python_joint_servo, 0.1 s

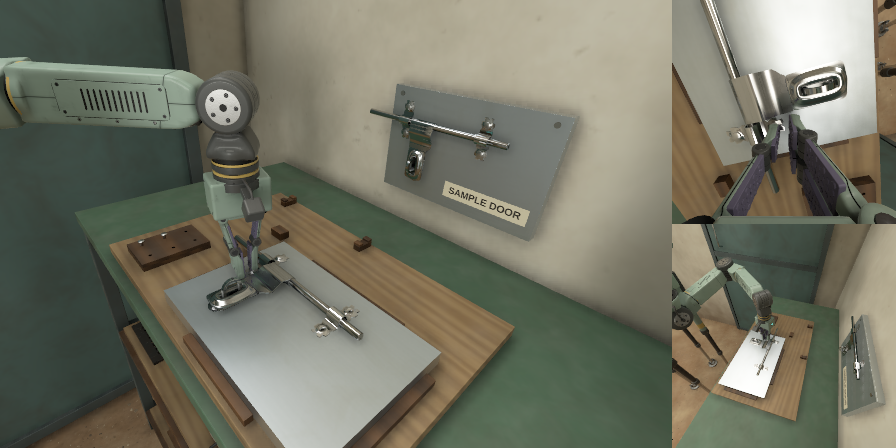R joints -82 104 82 118 74 89 64, 618 153 65, 1 0 -100, -98 18 -1, 11. Torso joints 591. Camera 423 -295 406, 56 66 -49, 78 -62 6
arm.servo_j([-1.440, 1.816, 1.440, 2.060, 1.297, 1.559, 1.111])
arm.gripper.move(0.011)
torso.move(0.591)

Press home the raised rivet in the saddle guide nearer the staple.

arm.servo_j([-1.438, 1.823, 1.435, 2.055, 1.284, 1.570, 1.112])
arm.gripper.move(0.012)
